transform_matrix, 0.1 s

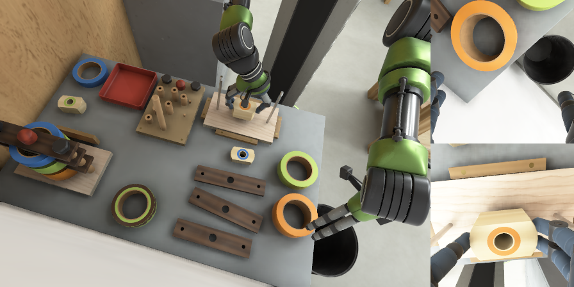R 399 13 896, 0 -1 -100, 34 -94 1, 66, tips 0 -41 145, 12 42 147, -12 42 147. L 567 368 948, 17 -1 -98, -84 51 -16, 126, tips 0 75 145, 12 -74 147, -12 -74 147. Base. Camera 820 149 1521, -38 -20 -91, -58 82 6
right matrix: 0.942 0.336 0.001 0.399 0.336 -0.942 -0.010 0.013 -0.003 0.010 -1.000 0.896; gripper: 0.066; thumb: 0.000 -0.041 0.145; index: 0.012 0.042 0.147; middle: -0.012 0.042 0.147
left matrix: -0.508 -0.844 0.173 0.567 -0.858 0.514 -0.014 0.368 -0.077 -0.155 -0.985 0.948; gripper: 0.126; thumb: 0.000 0.075 0.145; index: 0.012 -0.074 0.147; middle: -0.012 -0.074 0.147
base: 0.000 0.000 0.000

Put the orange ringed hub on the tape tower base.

right matrix: 0.942 0.336 0.007 0.400 0.336 -0.942 -0.015 0.013 0.002 0.017 -1.000 0.891; gripper: 0.052; thumb: 0.000 -0.018 0.140; index: 0.012 0.023 0.144; middle: -0.012 0.023 0.144
left matrix: -0.508 -0.844 0.172 0.568 -0.858 0.514 -0.013 0.368 -0.077 -0.155 -0.985 0.948
